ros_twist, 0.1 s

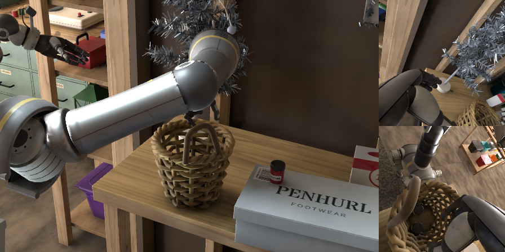R 532 -341 241, 17 -33 -93, -38 85 -37, 32, tips 13 8 104, 12 70 105, 5 36 62, -8 34 55, -18 33 50. L 524 49 342, -2 -93 -38, -95 -10 29, 81, tips 13 10 103, 18 -89 104, 3 -89 105, -11 -90 102, -24 -88 86. Camera -630 -897 915, 78 40 -47, 46 -89 1

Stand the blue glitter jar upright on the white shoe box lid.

right_twist: {linear: {x: -0.003, y: 0.021, z: -0.060}, angular: {x: -0.36, y: 0.29, z: 1.27}}
right_gripper: {position: 0.033}
right_thumb: {thumb_x: 0.000, thumb_y: 0.000, thumb_z: 0.000}
right_index: {index_x: 0.000, index_y: 0.000, index_z: 0.000}
right_middle: {middle_x: 0.000, middle_y: 0.000, middle_z: 0.000}
right_ring: {ring_x: 0.000, ring_y: 0.000, ring_z: 0.000}
right_little: {little_x: 0.000, little_y: 0.000, little_z: 0.000}
left_twist: {linear: {x: 0.000, y: 0.000, z: 0.000}, angular: {x: 0.00, y: 0.00, z: 0.00}}
left_gripper: {position: 0.081}
left_thumb: {thumb_x: 0.000, thumb_y: 0.000, thumb_z: 0.000}
left_index: {index_x: 0.000, index_y: 0.000, index_z: 0.000}
left_middle: {middle_x: 0.000, middle_y: 0.000, middle_z: 0.000}
left_ring: {ring_x: 0.000, ring_y: 0.000, ring_z: 0.000}
left_little: {little_x: 0.000, little_y: 0.000, little_z: 0.000}
